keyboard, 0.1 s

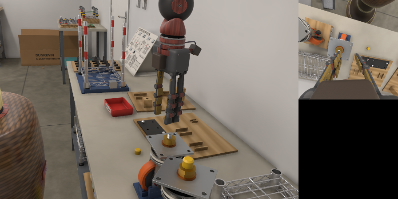R 64 306 674, 0 100 1, -59 -1 81, 48. Base. Camera 542, 3 38 93, 100 -7 0

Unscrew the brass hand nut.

> d5 f6 s10 e5
